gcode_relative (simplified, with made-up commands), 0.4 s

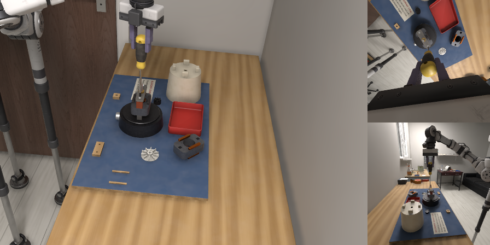R 669 -20 321, 0 0 -100, 100 0 0, 32. Base. Camera 1122 -900 827, -26 75 -61, 92 38 8

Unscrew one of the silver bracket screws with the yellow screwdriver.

G91 G1 X-0.2 Y1.8 Z-5.4 A-0.1 B0.0 C35.3 S0.0
